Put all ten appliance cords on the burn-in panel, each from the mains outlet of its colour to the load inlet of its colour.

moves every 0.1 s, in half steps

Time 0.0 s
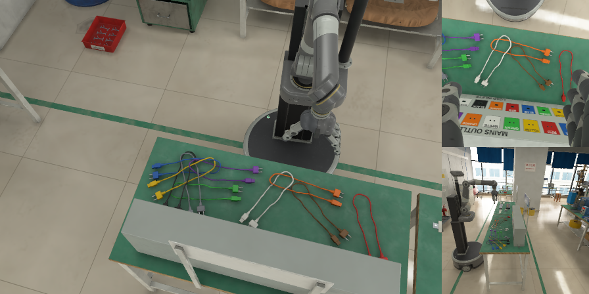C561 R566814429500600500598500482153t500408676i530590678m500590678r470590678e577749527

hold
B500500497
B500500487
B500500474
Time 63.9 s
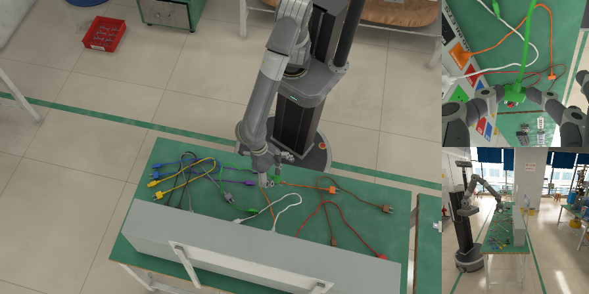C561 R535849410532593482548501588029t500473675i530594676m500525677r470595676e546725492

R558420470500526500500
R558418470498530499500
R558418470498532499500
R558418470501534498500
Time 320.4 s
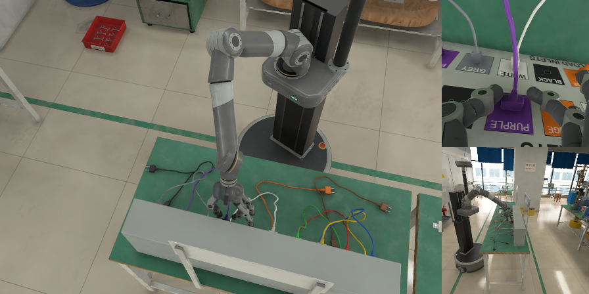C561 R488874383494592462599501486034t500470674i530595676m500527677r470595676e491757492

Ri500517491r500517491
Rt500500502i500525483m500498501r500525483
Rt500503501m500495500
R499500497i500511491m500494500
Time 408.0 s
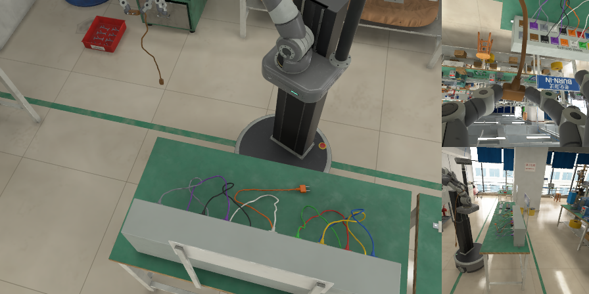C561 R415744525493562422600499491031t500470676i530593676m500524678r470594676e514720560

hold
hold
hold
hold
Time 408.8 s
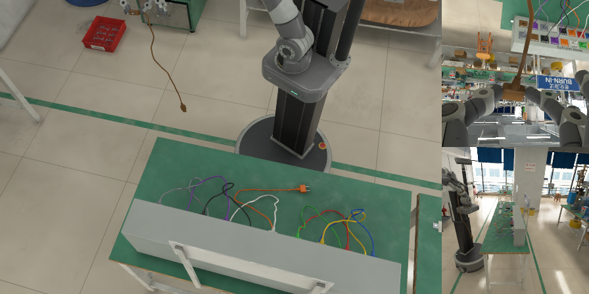C561 R415744525493562422600499491031t500470676i530593676m500524678r470594676e514720560

hold
hold
hold
hold
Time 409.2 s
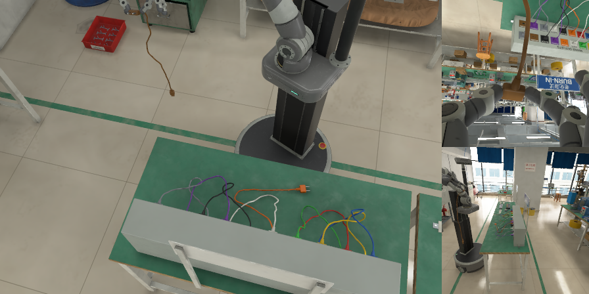C561 R415744525493562422600499491031t500470676i530593676m500524678r470594676e514720560

hold
hold
hold
hold
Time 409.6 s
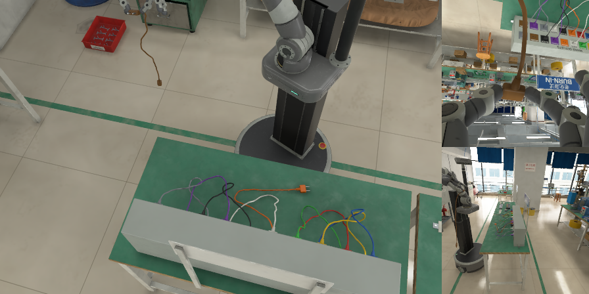C561 R415744525493562422600499491031t500470676i530593676m500524678r470594676e514720560

hold
hold
hold
hold
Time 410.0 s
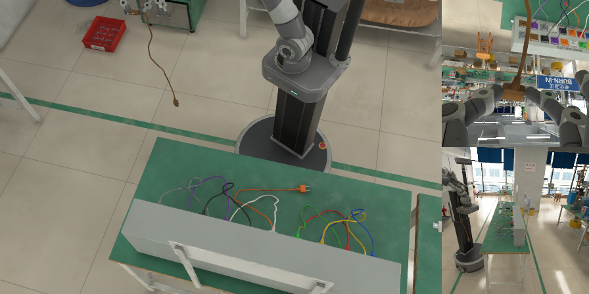C561 R415744525493562422600499491031t500470676i530593676m500524678r470594676e514720560

hold
hold
hold
hold
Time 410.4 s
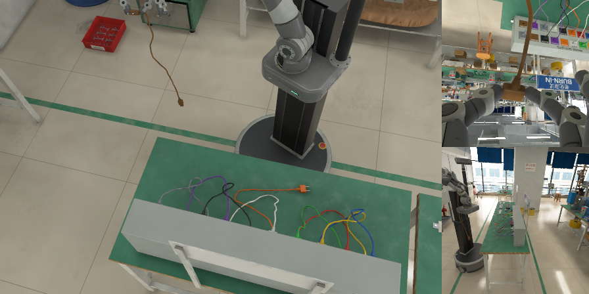C561 R415744525493562422600499491031t500470676i530593676m500524678r470594676e514720560

hold
hold
R502502464
R503504427
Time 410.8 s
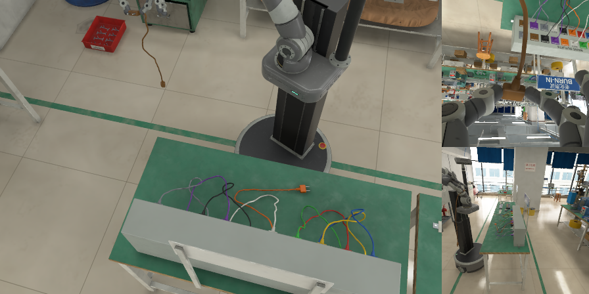C561 R415744522493561421600499491031t500470676i530593676m500524678r470594676e515720559

R503506410t500520494i500501500m500471488
R503506412t500524492m500466484
R501508420t500527489m500461480
R501506420t500531487m500456476
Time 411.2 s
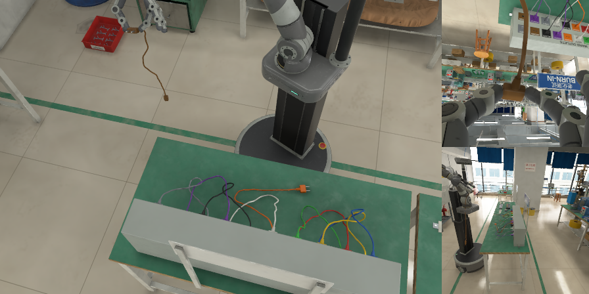C561 R415746503494562421600499491030t500470676i530595676m500524677r470594676e517717552

R501506416t500534485m500452472
R502504414t500537483m500448467
R503504416
R503506416
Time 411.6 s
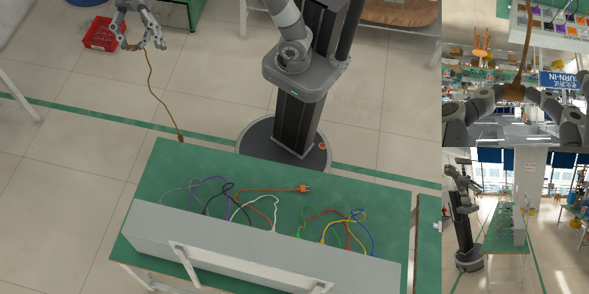C561 R416747484494562422600499491030t500471675i530595676m500523677r470594676e518715545

R503508416m500448468
R503506416
R502504418
R502504418e490504483
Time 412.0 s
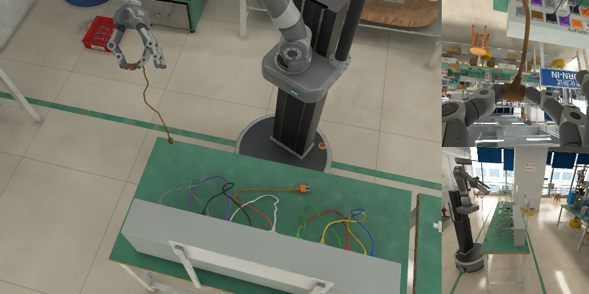C561 R416748465494562422600499491030t500471675i530595676m500523677r470594676e517715540

R500506418
R500508422
R501520451
R502534486
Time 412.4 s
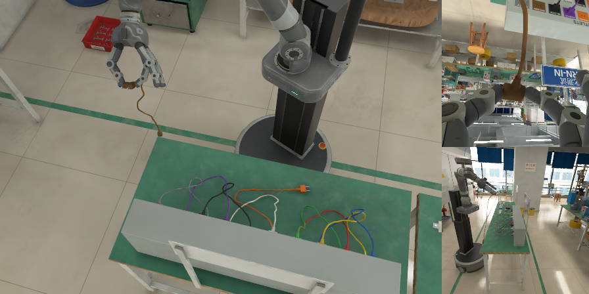C561 R417751450494562422600499491030t500471675i530595676m500523677r470594676e514717536

R500536504
R500532504t500534485i500499500m500450471
R500528500t500529488i500496502m500456477r500496502
R503522499t500524491i500492503m500463482r500492503
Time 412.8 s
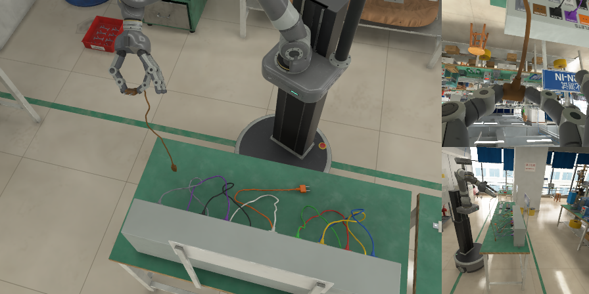C561 R417759450494562421600499491030t500471675i530593677m500523677r470593677e515716536

R501516503t500519494m500471488r500493502
R499512502t500517495i500499500m500474490r500499500
R500514500i500504499r500504499
R501514498i500505498r500506498
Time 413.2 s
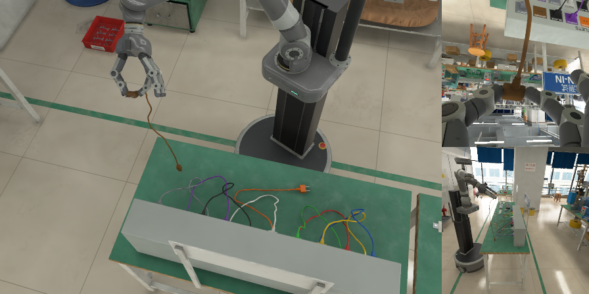C561 R417762450493562421600499491031t500470676i530589678m500524678r470589678e515716536

R502512501
R502512501i500503499r500503499
R500512500
R500514500
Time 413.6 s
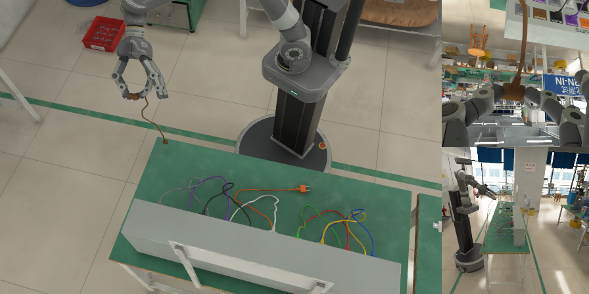C561 R417765450493562421600499491031t500470676i530594677m500524678r470594677e515716536

R500514500
R500512500
hold
hold
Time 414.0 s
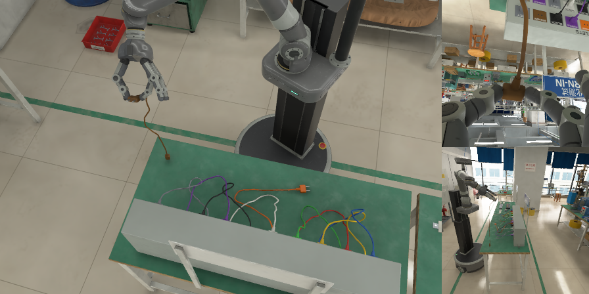C561 R417768450493562421600499491031t500470676i530594677m500524678r470594677e514717536

hold
hold
hold
hold
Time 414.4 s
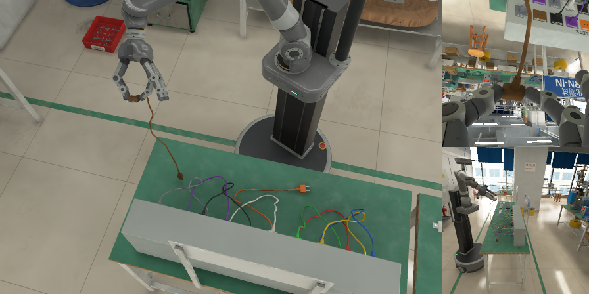C561 R417768450493562422600499491031t500470676i530594677m500524678r470594677e514717536

hold
hold
hold
hold
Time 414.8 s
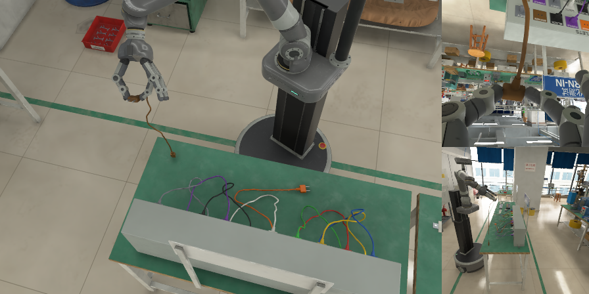C561 R417768450493562422600499491031t500470676i530594677m500524678r470594677e514717536

hold
hold
hold
hold
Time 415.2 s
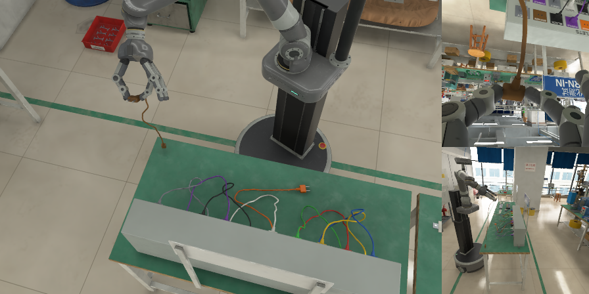C561 R417768450493562422600499491031t500470676i530594677m500524678r470594677e514717536

hold
hold
hold
hold
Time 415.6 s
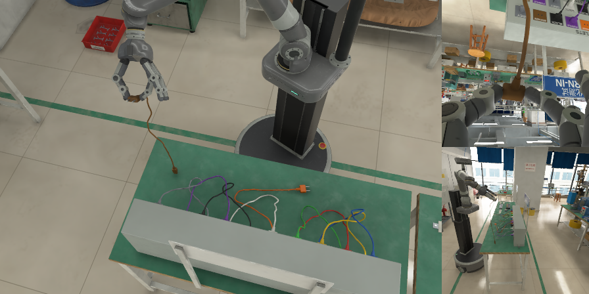C561 R417768450493562422600499491031t500470676i530594677m500524678r470594677e514717536

hold
hold
hold
hold
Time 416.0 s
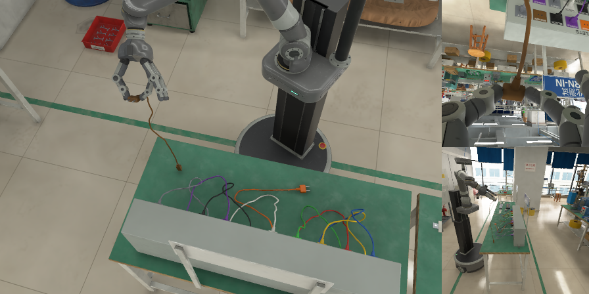C561 R417768450493562422600499491031t500470676i530594677m500524678r470594677e514717536

hold
hold
hold
hold
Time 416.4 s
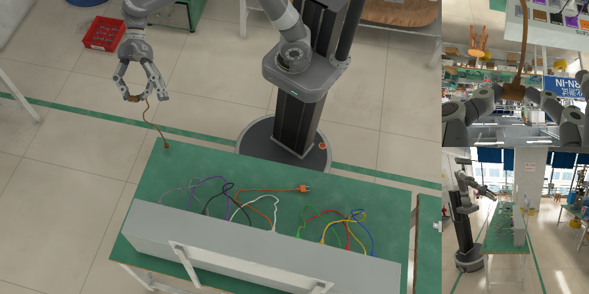C561 R417768450493562422600499491031t500470676i530594677m500524678r470594677e514717536

hold
hold
hold
hold
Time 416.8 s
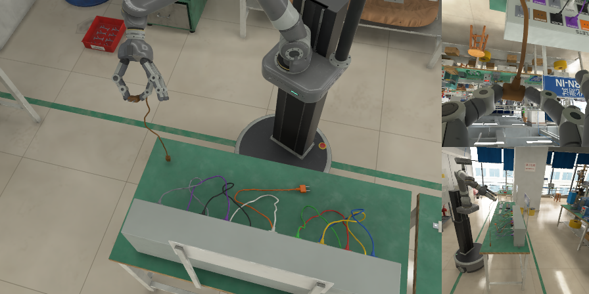C561 R417768450493562422600499491031t500470676i530594677m500524678r470594677e514717536

hold
hold
hold
hold
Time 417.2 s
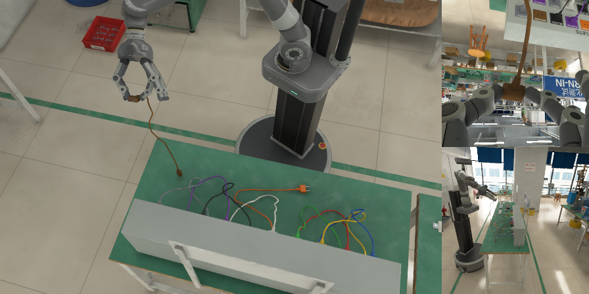C561 R417768450493562422600499491031t500470676i530594677m500524678r470594677e514717536

hold
hold
hold
hold
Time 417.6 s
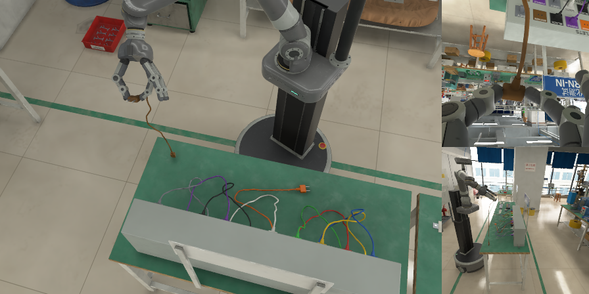C561 R417768450493562422600499491031t500470676i530594677m500524678r470594677e514717536

hold
hold
hold
hold
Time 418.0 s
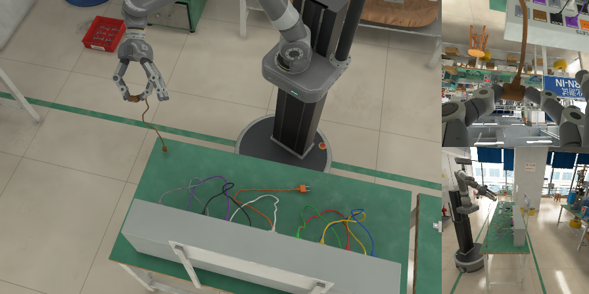C561 R417768450493562422600499491031t500470676i530594677m500524678r470594677e514717536

hold
hold
hold
hold
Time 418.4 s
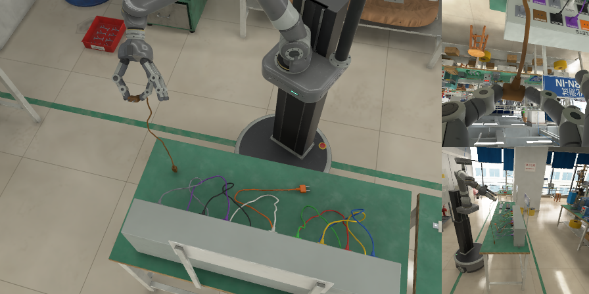C561 R417768450493562422600499491031t500470676i530594677m500524678r470594677e514717536

hold
hold
hold
hold
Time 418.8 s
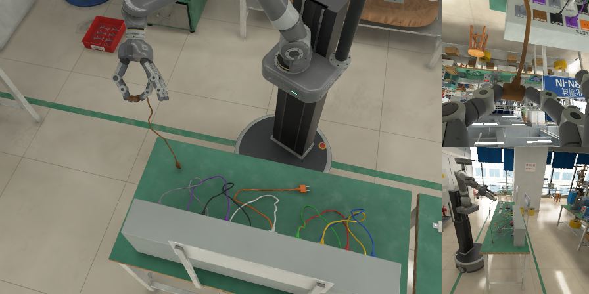C561 R417768450493562422600499491031t500470676i530594677m500524678r470594677e514717536

hold
hold
hold
hold
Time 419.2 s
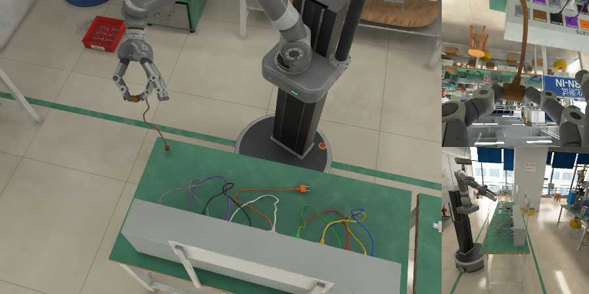C561 R417768450493562422600499491031t500470676i530594677m500524678r470594677e514717536

hold
hold
hold
hold
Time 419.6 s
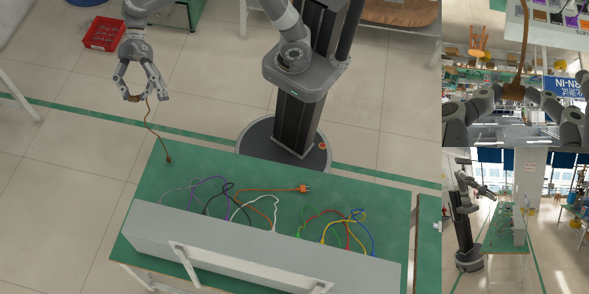C561 R417768450493562422600499491031t500470676i530594677m500524678r470594677e514717536

hold
hold
hold
hold
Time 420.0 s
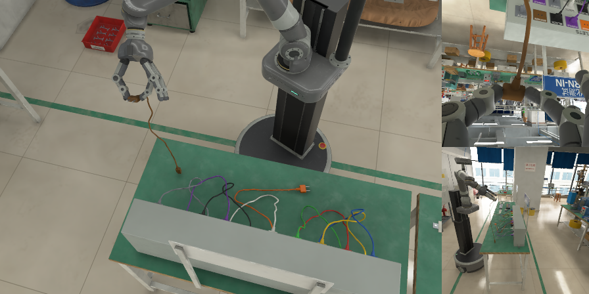C561 R417768450493562422600499491031t500470676i530594677m500524678r470594677e514717536

hold
hold
R497500492
R491500485
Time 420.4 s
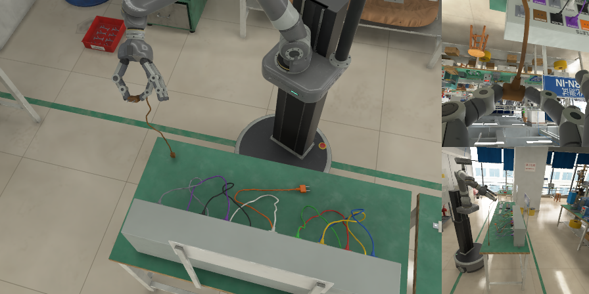C561 R416768449493562422600499491031t500470676i530594677m500524678r470594677e514717536

R488500482
R488500482
R490500483
R490500483
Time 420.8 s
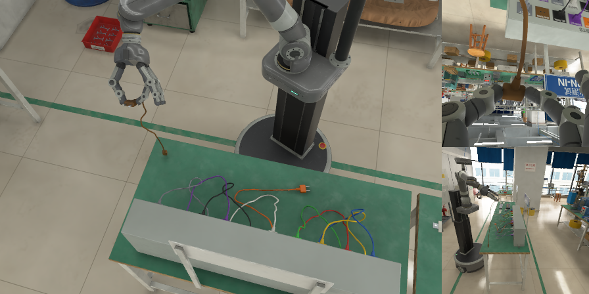C561 R414768445494562422600499491031t500470676i530594677m500524678r470594677e511719534

R487500484t500520493m500471488
R488498482t500524491m500466484e485510500
R490500483t500527489m500461480
R489500485t500531487m500456476
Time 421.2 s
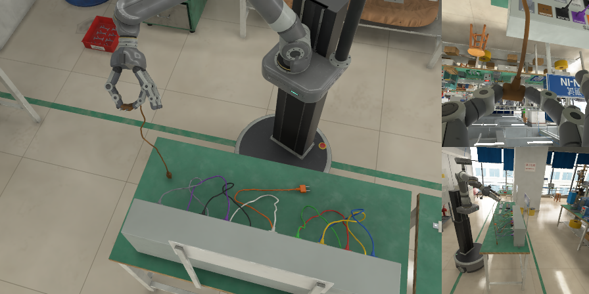C561 R411768441494562422600499491030t500470675i530594677m500524677r470594677e507721533

R490498483t500534485m500452472
R488498482t500537483m500448468
R488500482
R490500483
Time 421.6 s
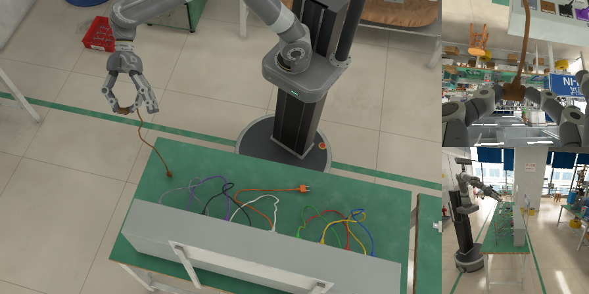C561 R409768437494562422600499491029t500471675i530594677m500524677r470594677e504723531

R496504490
R499508497
R501510503
R501510503
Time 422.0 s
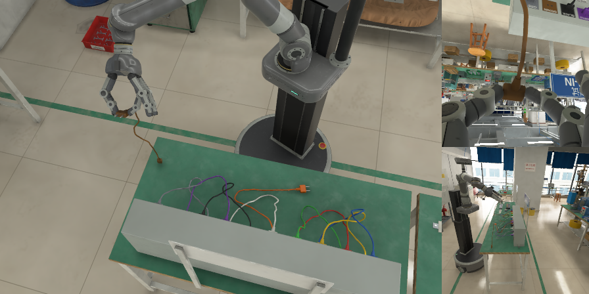C561 R408769436493562422600499491029t500471675i530594677m500524677r470594677e503724531

R503510503
R504512506
R502510510
R503510514
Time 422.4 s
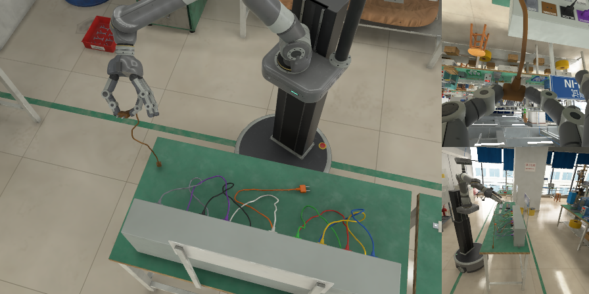C561 R409772437493562421600499491029t500471675i530594677m500524677r470594677e503723531

R506512518
R507514520t500534484m500450470
R509514525t500529488i500496501m500456477r500496501
R507512529t500524491i500493503m500463483r500494502
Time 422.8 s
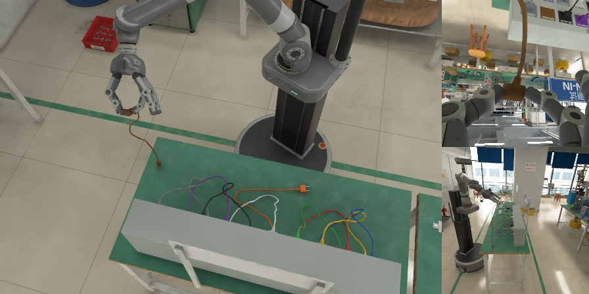C561 R410775442493562421600499491030t500471675i530593677m500524677r470593677e506722534

R507512534t500518494m500471488r500494502
R510512533t500516495i500499500m500473490r500499500
R507508520i500503499r500503499
Ri500505498
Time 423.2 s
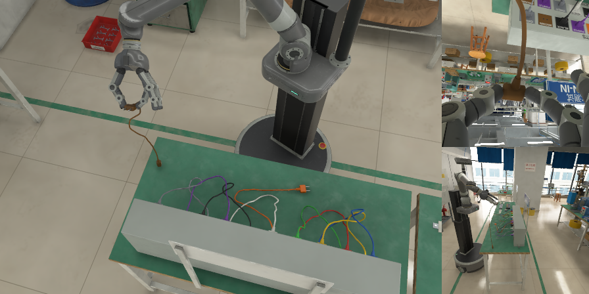C561 R412777448493561421600499491031t500470675i530589678m500524678r470590678e508720536

Rm500473489r500504499
hold
hold
R500484500
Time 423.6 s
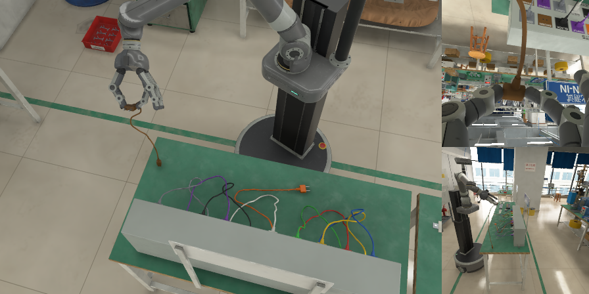C561 R411777448493562422600499491031t500470675i530593677m500524678r470594677e508720536

R500472500i500502499r500501499
R502468501
R502470501
R500472500
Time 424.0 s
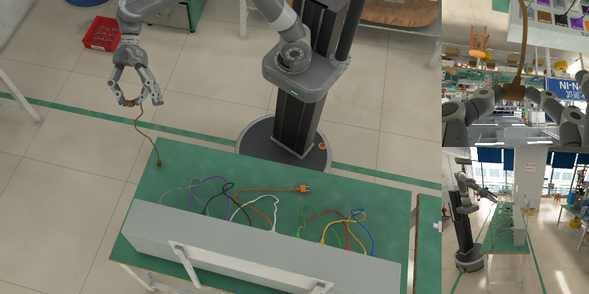C561 R411771448493562422600499491031t500470675i530594676m500524678r470594676e509720535

R500476496
R500486485
R501496472
R501500468e491504496
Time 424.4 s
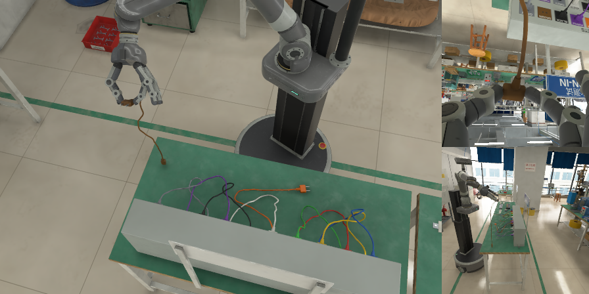C561 R412768445494562422600499491031t500470675i530594676m500524678r470595676e508720534

R501500468t500521493m500468486
R502498470t500525491m500463482
R503498467t500528489m500458478
R501500466t500532487m500453474
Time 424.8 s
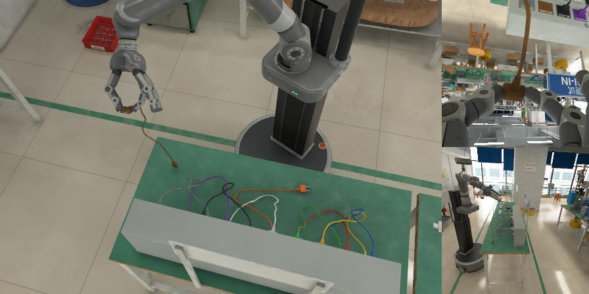C561 R412768438494562422600499491030t500471675i530594676m500524677r470595676e507721532

R501500468t500535484m500449470
R501498468t500537483m500448468
R502498468
R502500468
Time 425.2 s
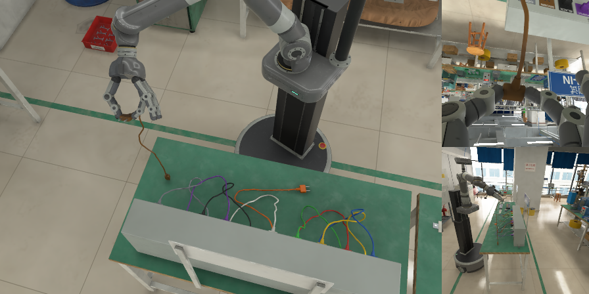C561 R412768431494562422600499491029t500471675i530594676m500523677r470595676e505722529

R501500468
R501498468
R502500468
R501508481
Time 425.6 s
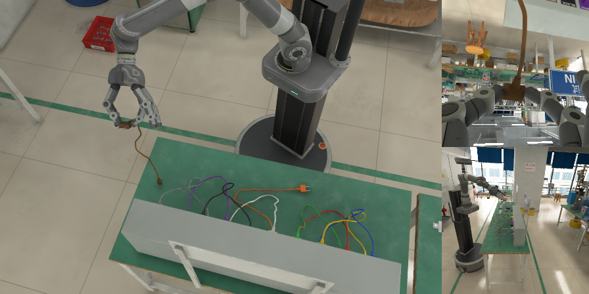C561 R412768423494562422600499491029t500471675i530594676m500523677r470595676e503724525

R500514496
R499516502
R500516504
R503516512
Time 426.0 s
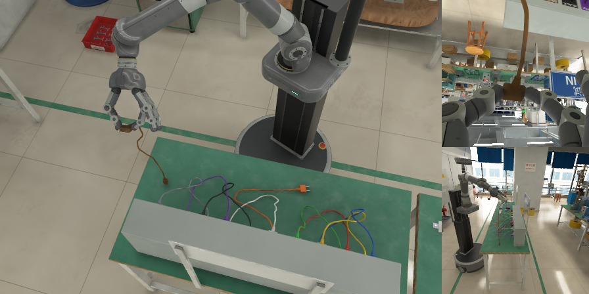C561 R412771423493562422600499491029t500471675i530594676m500523677r470595676e503724525

R507512525
R509512536t500532486i500498501m500453473r500498501
R509516545503500499500t500527490i500493503m500460480r500493503
R511520550504500500500t500521492i500492503m500467485r500492503
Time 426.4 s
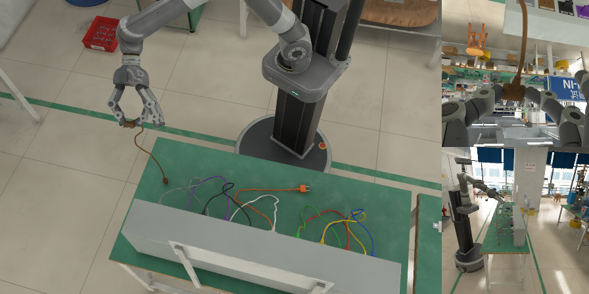C561 R414774430493562422600499491030t500471675i530592677m500524677r470592677e506721529

R513524557504500500500t500517495i500496501m500474489r500496502e517488527
R514528565505500498500i500502499r500502499
R514534569505500498500i500505498r500504498
R515538567509498499500i500505498r500504498
